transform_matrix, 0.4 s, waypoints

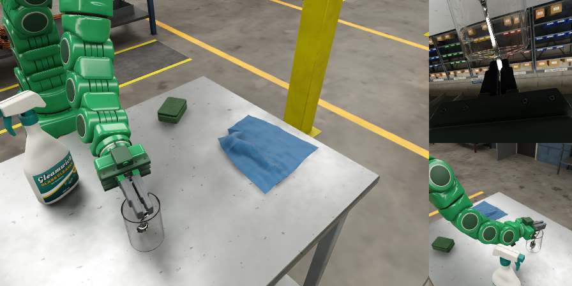R 753 49 134, 96 -1 -27, 1 100 0, 9. Camera 1151 -48 618, -65 40 -64, 53 85 1
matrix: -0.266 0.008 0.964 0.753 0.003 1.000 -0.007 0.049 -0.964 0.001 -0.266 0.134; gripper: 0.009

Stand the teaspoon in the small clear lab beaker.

matrix: -0.267 0.007 0.964 0.753 0.004 1.000 -0.006 0.049 -0.964 0.003 -0.267 0.133; gripper: 0.048
